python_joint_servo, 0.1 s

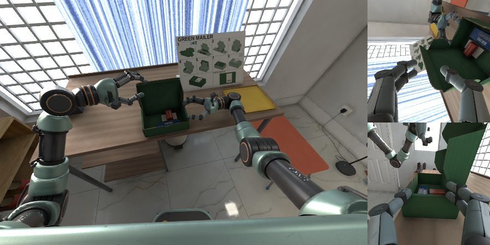R joints 45 3 39 90 -104 -13, 577 -39 857, -20 98 -1, 97 20 12, 70, tips 0 -44 146, 12 43 147, -12 43 146. L joints 18 30 126 71 -69 -21, 538 143 1022, 60 -74 -30, -15 27 -95, 47, tips 0 33 146, 12 -31 147, -12 -31 147. Torso joints 582. Base. Head -2 52. Camera 123 -2 1337, 62 -2 -79, -3 -100 0
right.servo_j([0.777, 0.054, 0.682, 1.570, -1.813, -0.233])
right.gripper.move(0.070)
right.move_thumb(0.000, -0.044, 0.146)
right.move_index(0.012, 0.043, 0.147)
right.move_middle(-0.012, 0.043, 0.146)
left.servo_j([0.312, 0.518, 2.200, 1.231, -1.203, -0.372])
left.gripper.move(0.047)
left.move_thumb(0.000, 0.033, 0.146)
left.move_index(0.012, -0.031, 0.147)
left.move_middle(-0.012, -0.031, 0.147)
torso.move(0.582)
base.move(0.000, 0.000, 0.000)
head.move(-0.035, 0.907)

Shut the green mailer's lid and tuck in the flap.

right.servo_j([0.779, 0.054, 0.648, 1.541, -1.807, -0.289])
right.gripper.move(0.074)
right.move_thumb(0.000, -0.047, 0.146)
right.move_middle(-0.012, 0.044, 0.147)
left.servo_j([0.536, 0.265, 2.099, 1.043, -1.521, -0.010])
left.move_index(0.012, -0.032, 0.147)
torso.move(0.581)
head.move(-0.035, 0.909)
